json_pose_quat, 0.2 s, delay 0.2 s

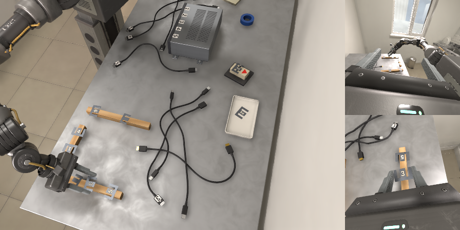R 451 -694 64, 62 24 -75, 35 -94 0, 47. L 315 -79 455, -2 -100 -7, -100 2 -6, 110. Base. Camera 866 -756 940, -31 40 -86, 84 54 -6
{"right": {"position": [0.451, -0.694, 0.064], "rotation": [0.064, -0.919, -0.167, -0.351], "gripper": 0.047}, "left": {"position": [0.315, -0.079, 0.455], "rotation": [0.472, 0.496, -0.537, 0.492], "gripper": 0.110}, "base": [0.000, 0.000, 0.000]}

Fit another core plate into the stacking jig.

{"right": {"position": [0.460, -0.660, 0.090], "rotation": [0.055, -0.920, -0.159, -0.355], "gripper": 0.041}, "left": {"position": [0.315, -0.079, 0.456]}}
